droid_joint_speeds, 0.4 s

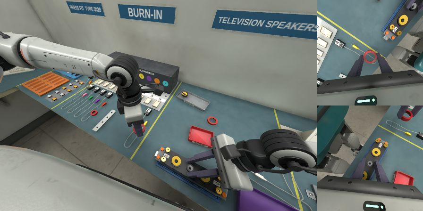R joints 83 55 -100 137 -92 53 -24, 269 -60 60, -11 51 -85, 98 22 0, 34. L joints 107 48 -106 130 -83 81 22, 339 173 106, 0 0 -100, -84 -55 0, 50. Torso joints 327. Base. Camera 145 24 495, 64 21 -74, 31 -95 0

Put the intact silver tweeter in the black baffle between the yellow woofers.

[0.17, 0.00, 0.15, -0.03, 0.28, 0.17, -0.03, 0.50, -0.08, -0.42, 0.08, 0.00, -0.02, -0.06, 0.19, 0.65, 0.000, 0.000, 0.000, 0.000]
